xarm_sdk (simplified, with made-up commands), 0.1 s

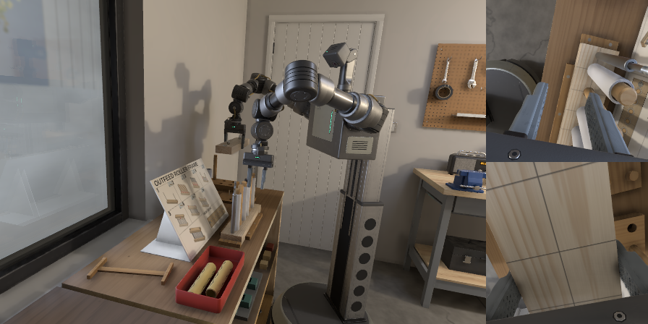R 500 -298 290, 0 0 -100, 91 -42 0, 85. L 488 230 228, 7 15 -99, 91 -42 0, 41. Camera 735 1253 545, -18 -96 -21, -98 17 6
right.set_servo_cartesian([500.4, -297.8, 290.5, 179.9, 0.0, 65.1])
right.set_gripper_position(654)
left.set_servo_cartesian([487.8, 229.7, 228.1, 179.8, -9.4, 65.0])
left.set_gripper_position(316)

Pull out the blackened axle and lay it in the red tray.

right.set_servo_cartesian([500.0, -297.2, 292.4, 179.8, 0.0, 65.1])
right.set_gripper_position(576)
left.set_servo_cartesian([474.1, 175.2, 243.1, 180.1, -5.8, 64.9])
